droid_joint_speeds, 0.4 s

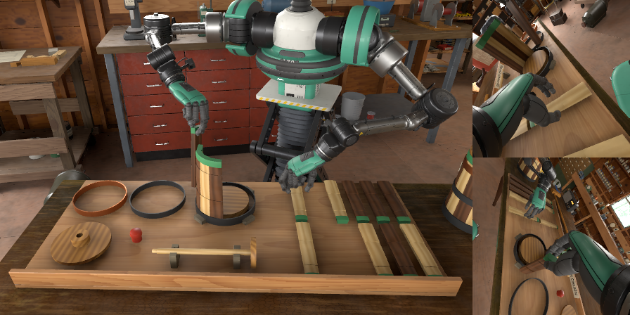R joints 97 65 -92 109 115 -51 -51, 480 -148 983, 17 9 -98, 13 99 11, 10, tips 15 37 125, 21 62 127, 4 61 128, -10 40 66, -21 39 60. L joints 24 56 -37 118 70 -58 -27, 404 145 814, 0 0 -100, -41 91 0, 40, tips 15 -20 124, 24 -74 125, 6 -74 125, -10 -40 66, -21 -39 60. Torso joints 257. Base. Camera 1251 368 1440, -76 -39 -52, -45 90 -1

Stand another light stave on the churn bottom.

[-0.02, -0.04, 0.02, -0.01, 0.03, 0.03, -0.04, 1.00, 0.000, 0.000, 0.000, 0.000, 0.000, 0.000, 0.000, 0.000, 0.000, 0.000, 0.000, 0.000, 0.000, 0.000, 0.000, -0.01, -0.01, -0.01, -0.02, -0.01, 0.01, -0.01, 0.59, 0.000, 0.000, 0.000, 0.000, 0.000, 0.000, 0.000, 0.000, 0.000, 0.000, 0.000, 0.000, 0.000, 0.000, 0.000, 0.000, 0.000, 0.000, 0.000]
